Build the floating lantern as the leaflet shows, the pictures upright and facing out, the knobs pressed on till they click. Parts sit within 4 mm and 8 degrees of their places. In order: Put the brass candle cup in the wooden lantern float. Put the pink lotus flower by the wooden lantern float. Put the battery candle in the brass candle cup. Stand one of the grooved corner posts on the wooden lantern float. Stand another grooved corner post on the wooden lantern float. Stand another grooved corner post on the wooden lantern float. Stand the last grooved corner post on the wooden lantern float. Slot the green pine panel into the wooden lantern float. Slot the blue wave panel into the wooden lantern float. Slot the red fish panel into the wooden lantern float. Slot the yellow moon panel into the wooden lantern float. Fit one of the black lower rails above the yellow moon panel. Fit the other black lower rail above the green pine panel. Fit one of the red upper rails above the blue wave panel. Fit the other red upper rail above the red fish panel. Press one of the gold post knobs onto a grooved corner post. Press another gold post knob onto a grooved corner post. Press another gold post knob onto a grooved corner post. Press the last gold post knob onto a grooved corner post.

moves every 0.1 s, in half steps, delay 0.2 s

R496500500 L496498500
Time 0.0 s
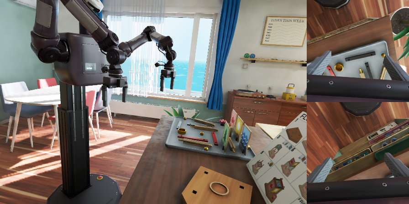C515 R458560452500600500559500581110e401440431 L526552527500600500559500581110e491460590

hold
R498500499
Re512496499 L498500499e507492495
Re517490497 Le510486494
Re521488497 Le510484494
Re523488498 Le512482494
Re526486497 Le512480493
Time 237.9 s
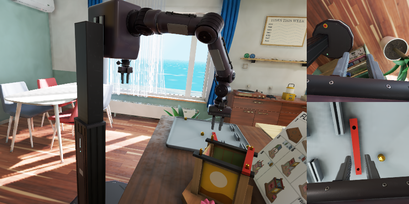C515 R592592472500600500402500522027e552471434 L448557595500600500570500571036e383467623

R498498499
hold
hold
hold
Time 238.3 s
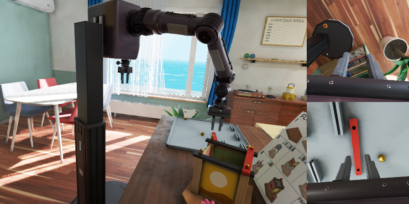C515 R592593471500600500402500522027e552471434 L447557595500600500570500571036e383467623

R501528498
R504556497e519524540
R500558500e518526542
R501542503
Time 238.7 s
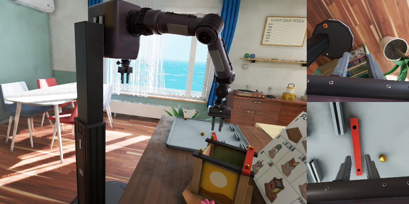C515 R593595471500600500402500522027e553472436 L447557595500600500570500571036e383467623

R496524498
hold
hold
R498496499500500500481
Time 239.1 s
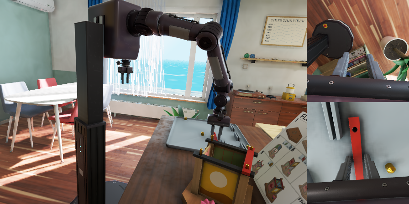C515 R593606471500600500402500522027e555477442 L448557595500600500570500571036e383467623

hold
R497498501
hold
hold
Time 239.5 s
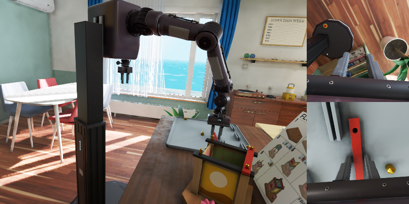C515 R593605471500600500402500522027e555477442 L447557595500600500570500571036e383467623

hold
hold
hold
R498482499
R495464496
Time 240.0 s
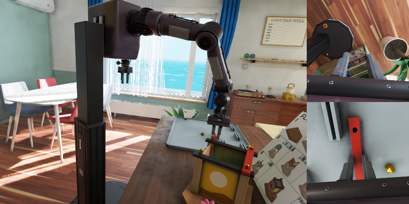C515 R593605471500600500402500522017e555477442 L448557595500600500570500571036e383467623

R476440475500504500500
R454424452500506500500
R435424431501508498500
R427432421500510500500
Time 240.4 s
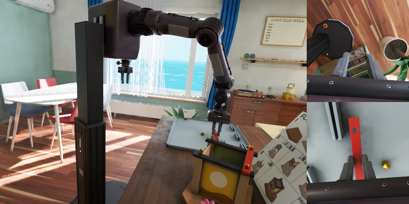C515 R591598469500600500403500523017e553472435 L448557595500600500570500571036e383467623

R428436414500512500500
R430438411499512502500e406462424
R435438409501512503500
R438440408502514501500
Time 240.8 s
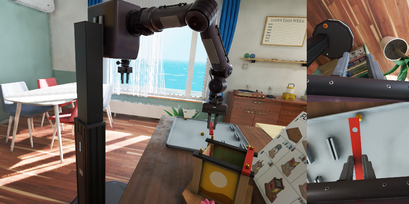C515 R575581449501600500405501532017e531459411 L447557595500600500570500571036e383467623

R439442400500514500500
R446446396500512500500e402458473
R449454393499512502500e413466483
R453462389499512502500e425470491
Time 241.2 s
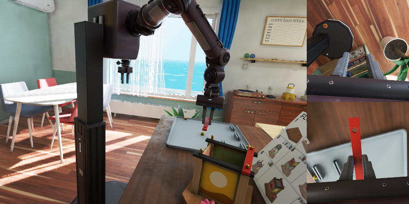C515 R564569431500600500408500540017e513452403 L448557595500600500570500571036e383467623

R461472383500512500500
R464480381500512500500
R469486379500512500500
R475494381498510499500
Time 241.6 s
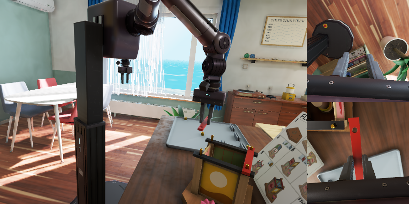C515 R553560403500600500413500549017e494444401 L447557595500600500570500571036e384467623

R480504402498506499500
R486512431498504499500e502516496
R492512465
R496506489
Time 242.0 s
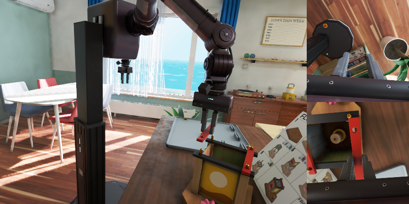C515 R548560381500600500416500554017e493443401 L448557595500600500570500571036e384467623

R496502500
hold
R497498501
hold
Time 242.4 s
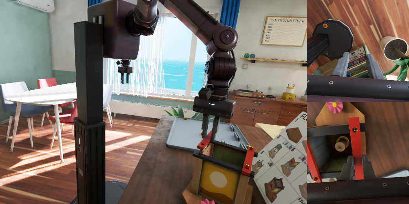C515 R547562377500600499417500555017e493445400 L448557595500600500570500571036e384467623

hold
hold
R497500501
R496504500
R496508500
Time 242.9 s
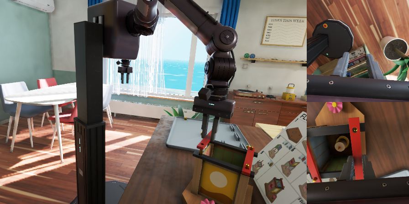C515 R548562377500600500417500555017e493445400 L448557595500600500570500571036e384467623

R497510501
R498508499
R498508499
R496508500
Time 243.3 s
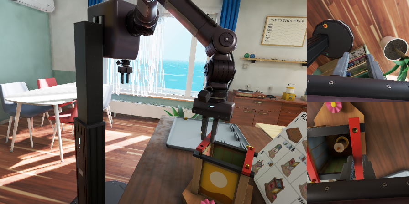C515 R548564377500600500417500555017e494446400 L448557595500600500570500571036e384467623

R496508500
R497508501
R497508501
R498508499
